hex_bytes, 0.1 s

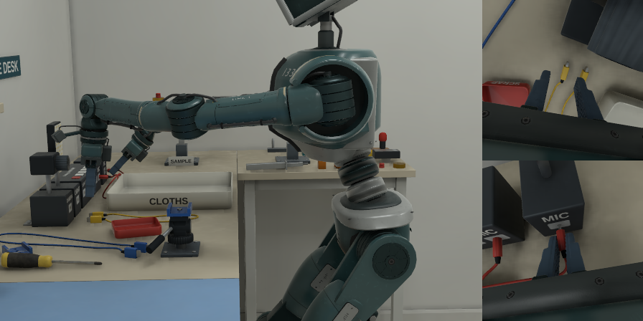R -411 425 2153, -69 72 0, -1 -1 100, 11. L -380 379 1671, -11 99 -1, -13 -1 99, 36. Base. Camera 466, 0 18 98, 100 2 0

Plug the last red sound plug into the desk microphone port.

82C7FC81E800800800FFF800800800800800800AC7800800800
